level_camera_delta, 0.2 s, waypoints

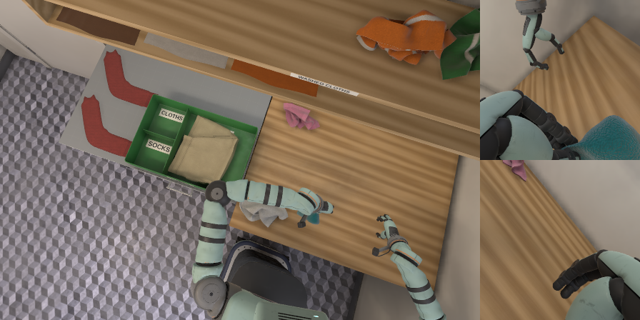R 554 1144 -32, -1 100 1, 22 0 98, 44, tips 13 11 104, 18 67 105, 4 68 105. L 309 1102 36, 0 100 0, -100 0 7, 2, tips 12 -28 104, 19 -41 105, 4 -43 106. Base. Camera 2073, 0 98 21, 100 0 0

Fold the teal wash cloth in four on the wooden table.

R500500500500500500501t500499500i500500500m500500500 L474473512500488500498t505468485i496521488m500513493 B500500500
